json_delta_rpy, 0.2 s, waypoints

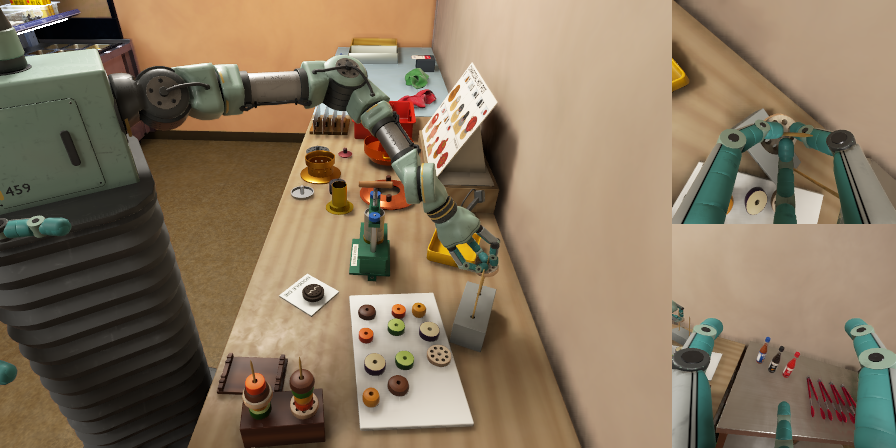R 499 -8 506, 63 77 -7, 76 -63 -14, 142, tips 0 -82 147, 71 41 147, -71 41 147. L 405 747 157, 44 49 -75, 65 41 64, 9, tips 0 16 147, 12 -3 145, -9 -2 143. Base. Camera 886 129 764, -73 38 -57, 48 88 -2

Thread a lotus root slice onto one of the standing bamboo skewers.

{"right": {"position": {"x": 0.7, "y": 1.4, "z": -0.2}, "rotation": {"roll": -0.2, "pitch": 0.1, "yaw": 0.0}}, "left": {"position": {"x": 0.3, "y": -0.6, "z": -9.6}, "rotation": {"roll": -0.5, "pitch": 0.3, "yaw": -0.1}, "grip": 0.18, "thumb": {"thumb_x": 0.0, "thumb_y": -1.9, "thumb_z": -1.0}, "index": {"index_x": 3.0, "index_y": -11.0, "index_z": 4.0}, "middle": {"middle_x": -12.0, "middle_y": -17.0, "middle_z": 7.0}}, "base": {"forward": 0.1, "left": 0.2, "turn_left": 0.0}}
